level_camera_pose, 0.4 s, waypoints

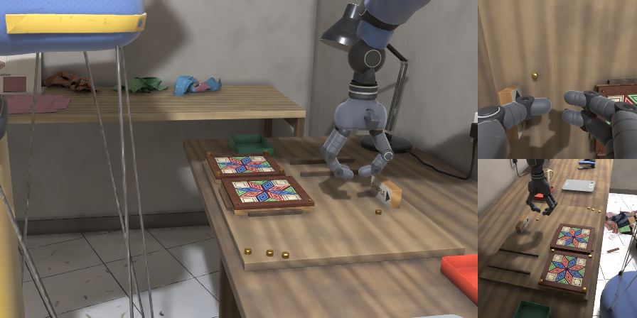R 267 400 1152, -1 100 0, -100 -1 -8, 16, tips 0 -20 159, 15 19 160, -15 19 160. Camera 497, 1 30 95, 100 -3 0
R567600538499600500400499492016t500500500i500500500m500500500

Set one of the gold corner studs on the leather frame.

R580601535499600500400499496016t500500499m500500499
